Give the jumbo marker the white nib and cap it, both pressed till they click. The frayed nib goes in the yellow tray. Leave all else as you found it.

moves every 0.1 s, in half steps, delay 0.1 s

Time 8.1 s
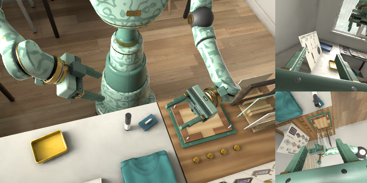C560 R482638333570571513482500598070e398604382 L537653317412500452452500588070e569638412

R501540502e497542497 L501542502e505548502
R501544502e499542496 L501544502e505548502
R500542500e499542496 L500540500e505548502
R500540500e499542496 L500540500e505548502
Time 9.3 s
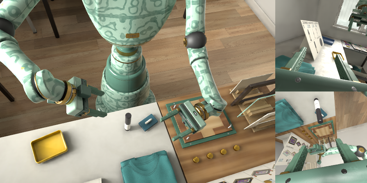C560 R482666333570571513482500598070e396632381 L537681317412500453453500588070e573669413

R500538500e496542495 L500538500e510548503
R500536500e496542495 L499538503e512548504
R501534502e496540495 L501534502e513548506
R501526502e495534493 L501524502e515544505
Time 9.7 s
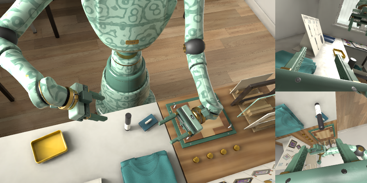C560 R482674333570571513482500598070e395641380 L537689317412500453453500588070e576679414

R501514502e496522495 L500514500e515528505
Le512510502
L501498502
hold
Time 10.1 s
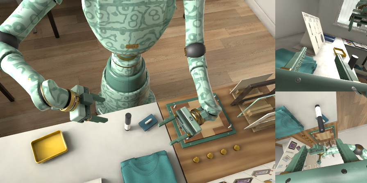C560 R482676333570571512482500598070e395644379 L537691317412500453453500588070e578683415

hold
hold
R523528508
R543556517
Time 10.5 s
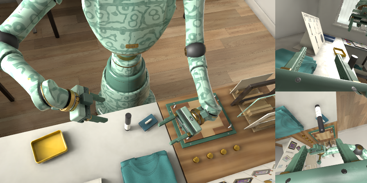C560 R484678333570571512482500598070e396645379 L537691317412500453453500588070e578683415

R547562515
R537552507
R520530503
R508510503
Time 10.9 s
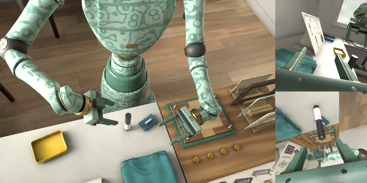C560 R492689335570570513482500598070e401651378 L537691317412500453453500588070e578683415

hold
R498500501
R500502500
R507508501
R515516505
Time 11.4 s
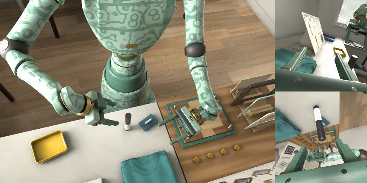C560 R492689335570571513482500598070e401651378 L537691317412500453453500588070e578683415

R529530508
R539542510500500500480
R543546511
R541542510
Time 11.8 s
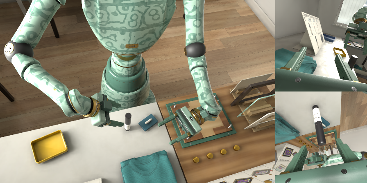C560 R499697337570571513482500598053e407656378 L537691317412500453453500588070e578683415

R536536509
R530530505
R523522504
R514514503
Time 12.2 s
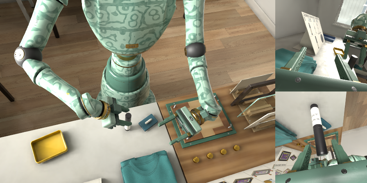C560 R506704338570570513482500598050e412660377 L537691317412500453453500588070e578683415

R506506504
R501502502
hold
R500498500500500500460
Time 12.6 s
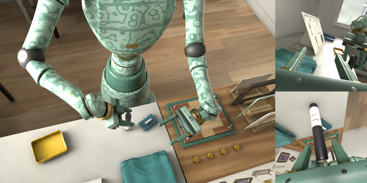C560 R507706338570571513482500598050e413660377 L537691317412500453453500588070e578683415

R500498500500500500460
R501498502500500500464
hold
hold
hold
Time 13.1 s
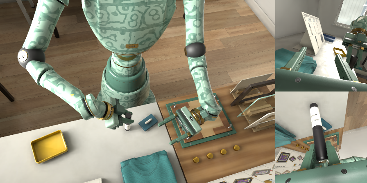C560 R508706339570571513482500598024e413660377 L537691317412500453453500588070e578683415

R500480500
R500460500
R500452500
R502450499500502500500
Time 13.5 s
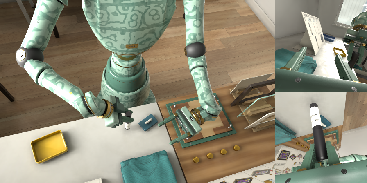C560 R508699338570571512482500598024e412658376 L537691317412500453453500588070e578683415

R509444490501508502500
R523438476501516502500
R545442452500524500500
R564452424500530500500
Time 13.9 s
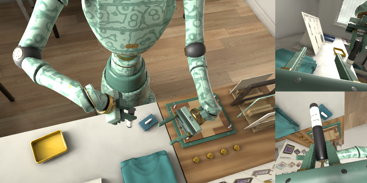C560 R513687333570571505493500600024e415654372 L537691317412500453453500588070e578683415

R576466409500532500500
R576480409498532501500
R571488430497530499500
R567494458497526497500
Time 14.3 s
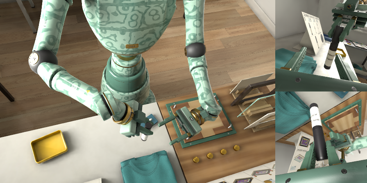C560 R528682315569571490515499599024e433650365 L537691317412500453453500588070e578683415

R559498491497516499500
R554498515
R552498527
R547500526
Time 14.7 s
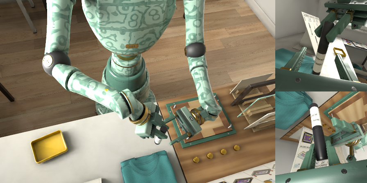C560 R540681316569571484522500598024e442651364 L537691317412500453453500588070e578683415

R529500518
R509500507
hold
hold
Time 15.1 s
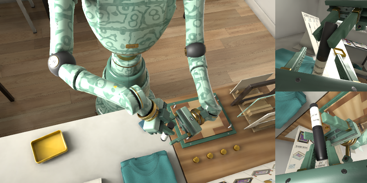C560 R544682318569571484522500598024e445651365 L537691317412500453453500588070e578683415

hold
R508500503502500499500 L500498500500500500470
R515502505
R512502504
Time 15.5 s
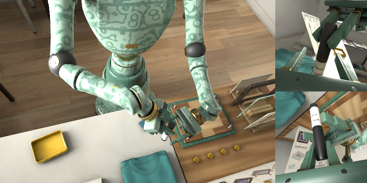C560 R546682319569571485522499598024e446651365 L537691317412500453453500588041e578683415

L499500503
hold
hold
L500498500500500500460
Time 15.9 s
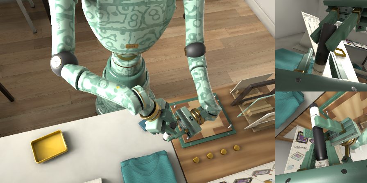C560 R546682319569571485522499598024e446651365 L537691317412500453453500588040e578683415

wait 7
L501498502
hold
hold
R500496500
R500490500
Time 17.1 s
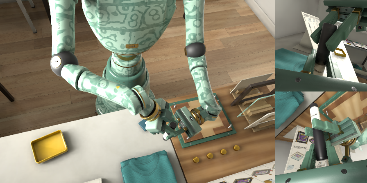C560 R546682319569571485522499598024e447651365 L537691317412500453453500588024e578683415

R500478500
R500466500
R499452503
R499450503
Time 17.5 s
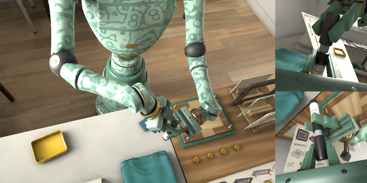C560 R547676319569570485522499598024e446648363 L537691317412500453453500588024e578683415

R498456501
R500468500
R500484500
R501494502
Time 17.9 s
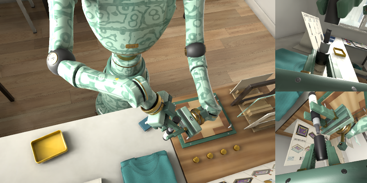C560 R546669319569571485522499598024e446645362 L537691317412500453453500588024e578683415

hold
hold
R473504502
R446514505500502500500
R422544505
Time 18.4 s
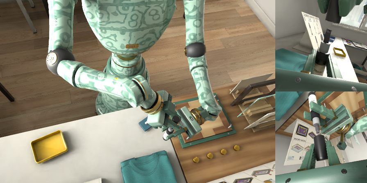C560 R543669319569571484522499597024e441646362 L537691317412500453453500588024e578683415

R412574505
R409590504500500500500
R409594504
R406594503500502500500
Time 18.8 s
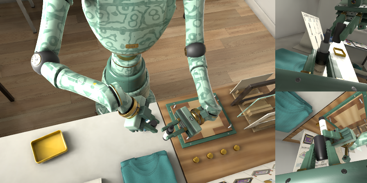C560 R524685320569570484523499597024e424656370 L537691317412500453453500588024e578683415

R404592502
R401588501
R400584497
R403574494498502501500
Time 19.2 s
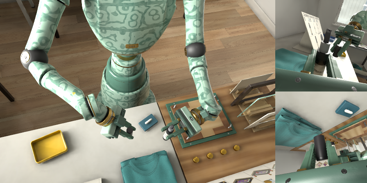C560 R503705320569570483524499597024e411663380 L537691317412500453453500588024e578683415

R413566492
R439560494500502500500
R466552496500502500500
R486530497
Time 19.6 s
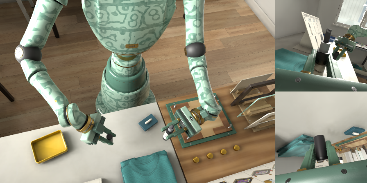C560 R487719318569570483525499597024e407666385 L537691317412500453453500588024e578683415

hold
hold
hold
hold
hold
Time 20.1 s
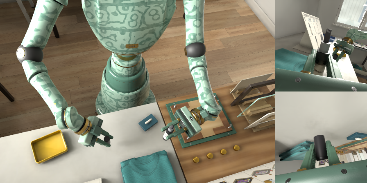C560 R486722318569570482525500597024e408666385 L537691317412500453453500588024e578683415

R503496501
hold
hold
hold
R498512501
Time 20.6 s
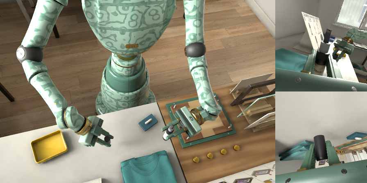C560 R487721318569570482525500597024e408666385 L537691317412500453453500588024e578683415

R499528503
R499538503
R499538503
R498530501
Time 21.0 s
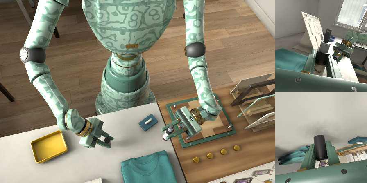C560 R486729318569570482525500597024e410668386 L537691317412500453453500588024e578683415

R500518500
hold
R499504503500500500526
hold
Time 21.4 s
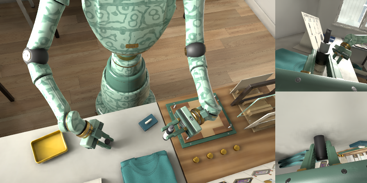C560 R486731318569570482525500597032e412669386 L537691317412500453453500588024e578683415

hold
hold
hold
R500498500
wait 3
R487484505
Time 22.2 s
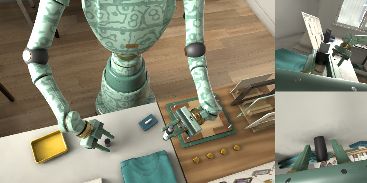C560 R486731318569570482525500597050e412669386 L537691317412500453453500588024e578683415

R473472509
R467466509
R473464509499500498500
R501452502497500486500
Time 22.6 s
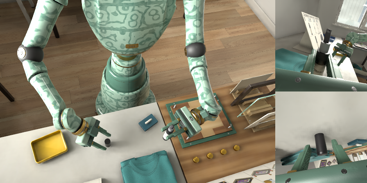C560 R481725319569570482526500597050e404666389 L537691317412500453453500588024e578683415

R535436495494498474495
R574426490493498466500
R601420487491498463500
R611418492491498463500
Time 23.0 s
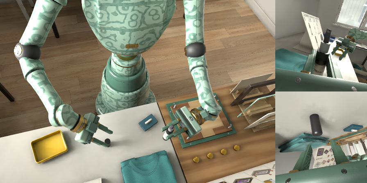C560 R491712318581555480525499597045e408669388 L537691317412500453453500588024e578683415

R613414497490498463500
R610412505490498463500
R606410511491500463500
R598414519491500461500
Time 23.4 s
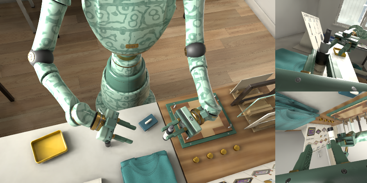C560 R515693318593530478523500597045e420674387 L537691317412500453453500588024e578683415

R588424521491498461500
R572444514491500467500
R554466506493500477500
R531484503497500488500
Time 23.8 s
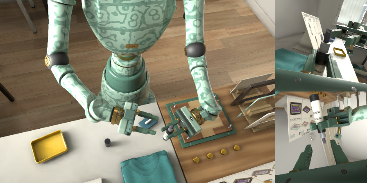C560 R533679321597504478522500598045e434679389 L537691317412500453453500588024e578683415

hold
hold
hold
hold
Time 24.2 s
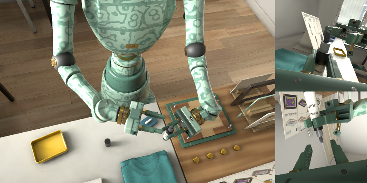C560 R535678321598501478522500598045e435680390 L537691317412500453453500588024e578683415

hold
R499500503
hold
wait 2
R512498497
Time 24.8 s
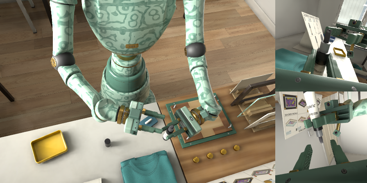C560 R535678321598501478522500598045e435680390 L537691317412500453453500588024e578683415

R524498495499500498480
R538496493
R544496491
R534498493
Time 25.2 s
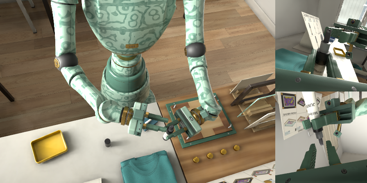C560 R541678320598500478522500598025e442679387 L537691317412500453453500588024e578683415

R520500496
R508500499
hold
hold
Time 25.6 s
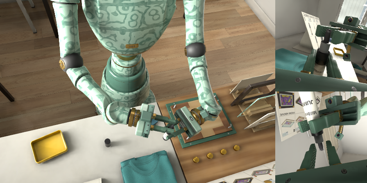C560 R545678319598500478522500598025e444678387 L537691317412500453453500588024e578683415

R500498500500500500475
hold
hold
hold
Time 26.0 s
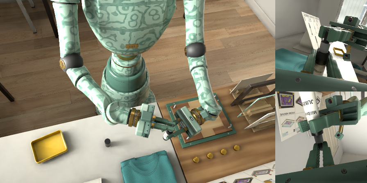C560 R545678319598500478522500598008e444678387 L537691317412500453453500588024e578683415

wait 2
R501474502
R496454500501500502500
R473470492504500516500
R446504483508500531500
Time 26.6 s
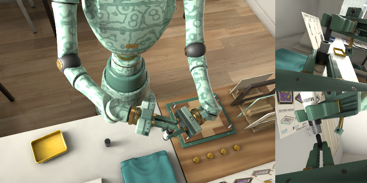C560 R543672318597505478522499597008e439675383 L537691317412500453453500588024e578683415

R413532477511500543500
R391552475513500549500
R378560476514500546500
R377560478513500544500
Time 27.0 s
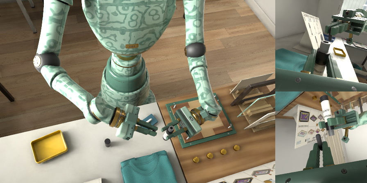C560 R522682313590537479524498597008e421664376 L537691317412500453453500588024e578683415

R374558482512500540500
R373558484511500539500
R373556489510500537500
R372554493510500537500
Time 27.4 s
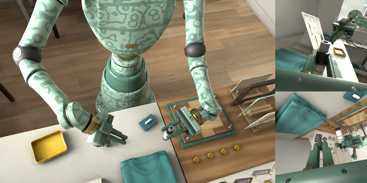C560 R495694309576562482525497597008e408655376 L537691317412500453453500588024e578683415

R369552497510500537500
R369552501510500537500
R368550504509500537500
R367548508509500539500
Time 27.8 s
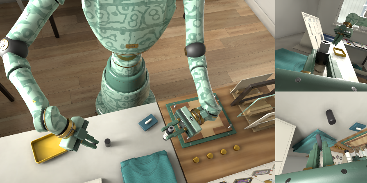C560 R467705309557581486526498596008e399648378 L537691317412500453453500588024e578683415

R367546513511502543500
R369546516512502545500
R375546520513502549500
R387544520514502550500
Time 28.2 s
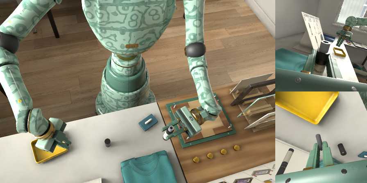C560 R439715312528596493529499596008e394643379 L537691317412500453453500588024e578683415

R419540518510500541500
R450534514507500527500
R475520508504500516500
R493506503
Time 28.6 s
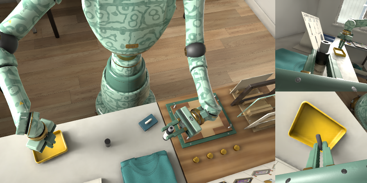C560 R426722314506600498530500595008e395642378 L537691317412500453453500588024e578683415

hold
hold
R502514499
R501530497
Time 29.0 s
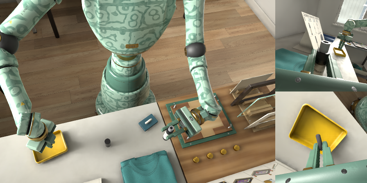C560 R426723314505600498530500596008e396643378 L537691317412500453453500588024e578683415

R501542497
R502544499
R500536500
R500524500498500501520
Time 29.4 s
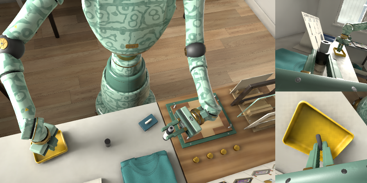C560 R427732314506600499529500596008e400647377 L537691317412500453453500588024e578683415

R500510500
R500502500
hold
hold
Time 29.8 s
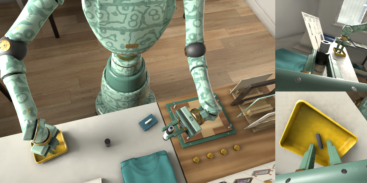C560 R427733313505600498529500596028e401648377 L537691317412500453453500588024e578683415

hold
R501466502
R505434502500498500500
R525430507500490500500
R552446516500480500500
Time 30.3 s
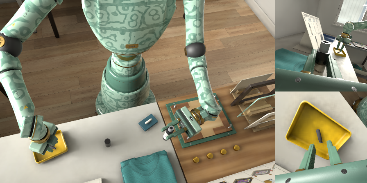C560 R429723314505600498526501596028e397643377 L537691317412500453453500588024e578683415

R584464527501472502500
R609478536501468502500
R623488539501468502500
R624492541501472502500
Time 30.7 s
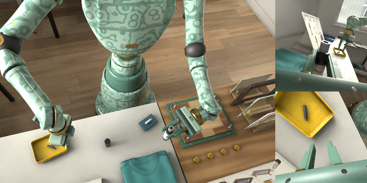C560 R450718321504600498505501600028e401642373 L537691317412500453453500588024e578683415

R624494541501474502500
R624496541501474502500
R626496540501474502500
R625496542500476500500
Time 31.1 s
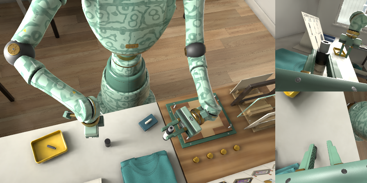C560 R477717329503600500485501599028e416644367 L537691317412500453453500588024e578683415

R625496542498476501500
R623496543500474500500
R625496542501472502500
R621496544501470502500
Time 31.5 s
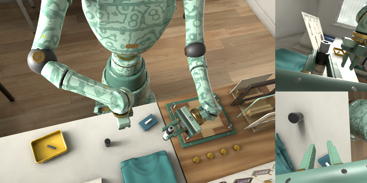C560 R504716338501600500466501594028e436646362 L537691317412500453453500588024e578683415

R614496542500468500500
R601500537500468500500
R578508529500472500500
R553516520500476500500
